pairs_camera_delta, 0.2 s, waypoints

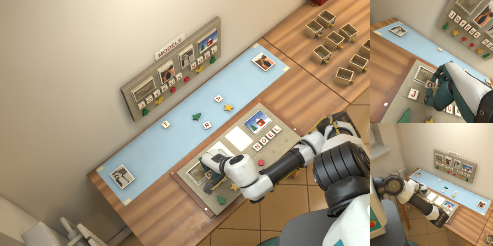R 83 167 1325, 0 52 85, -59 -69 42, 11, tips 18 29 107, 18 63 108, 6 45 63, -10 42 56, -22 42 51. Base. Camera 1298, -8 -47 -88

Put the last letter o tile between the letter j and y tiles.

position x=+22 y=+25 z=+4 rotation rx=-0.4 ry=-2.1 rz=-4.7 grip=-11 thumb thumb_x=-1 thumb_y=+4 thumb_z=-2 index index_x=+1 index_y=-7 index_z=-3 middle middle_x=+0 middle_y=+0 middle_z=+0 ring ring_x=+1 ring_y=-1 ring_z=+0 little little_x=+1 little_y=-1 little_z=+1 | base forward=+1 left=+0 turn_left=+0.0
